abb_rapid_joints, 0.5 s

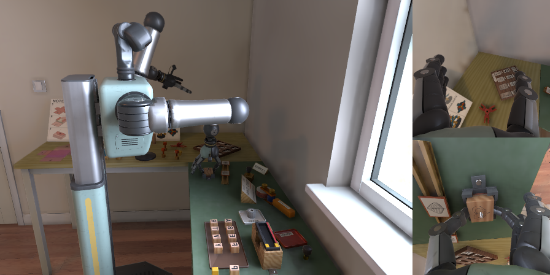R joints 91 0 -105 95 -65 -2 17, 428 124 31, 1 17 -98, -98 21 2, 38, tips 0 -28 144, 23 82 143, 0 27 146, -23 79 144. L joints 158 7 93 139 76 -14 -152, 400 566 392, 87 28 -40, 21 -95 -23, 126, tips 0 76 145, 23 -74 147, 0 -74 147, -23 -74 147. Torso joints 700. Base. Camera 34 -1100 627, 28 91 -31, 96 -29 2
T_ROB_R: MoveAbsJ [91.0,-0.3,-105.2,94.9,-64.8,-2.1,17.3], vmax, fine, tool0;
T_ROB_R: g_MoveTo 37.8;
T_ROB_R: Set_thumb [0.0,-28.5,144.0];
T_ROB_R: Set_index [23.0,81.7,143.3];
T_ROB_R: Set_middle [0.0,27.0,145.5];
T_ROB_R: Set_ring [-23.0,79.1,144.5];
T_ROB_L: MoveAbsJ [158.0,7.0,92.8,138.8,76.5,-14.2,-151.5], vmax, fine, tool0;
T_ROB_L: g_MoveTo 126.1;
T_ROB_L: Set_thumb [0.0,75.7,144.9];
T_ROB_L: Set_index [23.0,-74.1,146.5];
T_ROB_L: Set_middle [0.0,-74.1,146.5];
T_ROB_L: Set_ring [-23.0,-74.1,146.5];
Set_torso [699.9];
Set_base [0.0,0.0,0.0];

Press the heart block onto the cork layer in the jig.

T_ROB_R: MoveAbsJ [90.5,-0.4,-105.6,94.4,-64.5,-2.3,16.9], vmax, fine, tool0;
T_ROB_R: g_MoveTo 24.3;
T_ROB_R: Set_thumb [0.0,-28.2,144.9];
T_ROB_R: Set_index [23.0,78.2,145.2];
T_ROB_R: Set_middle [0.0,26.1,145.3];
T_ROB_R: Set_ring [-23.0,78.4,144.8];
T_ROB_L: MoveAbsJ [157.9,6.9,93.0,138.6,76.4,-14.3,-151.1], vmax, fine, tool0;
Set_base [0.0,-0.1,0.0];
